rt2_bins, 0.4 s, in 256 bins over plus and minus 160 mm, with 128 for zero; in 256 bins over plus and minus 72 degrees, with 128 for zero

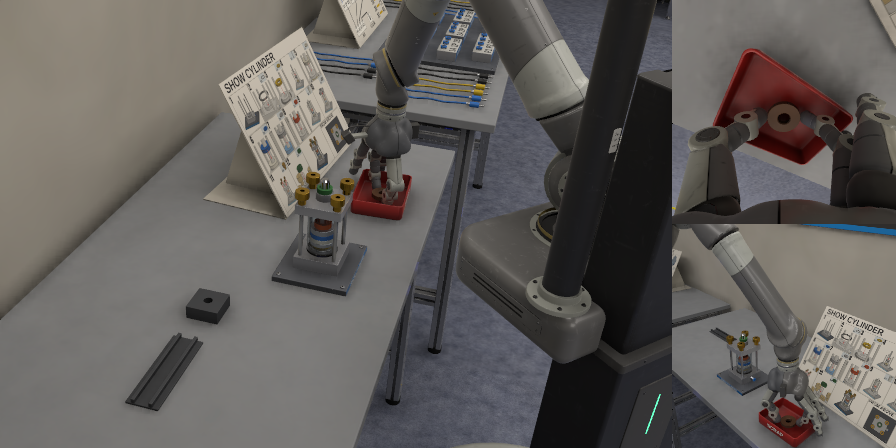R 549 37 29, 4 -1 -100, 97 -22 4, 44, tips 0 -35 175, 30 102 174, 0 32 178, -30 94 176. Base. Camera -653 909 824, 72 -46 -51, -51 -86 6

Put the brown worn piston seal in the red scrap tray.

0 128 128 128 128 128 128 160 128 124 129 128 138 121 128 132 128 128 144 119 128 128 128
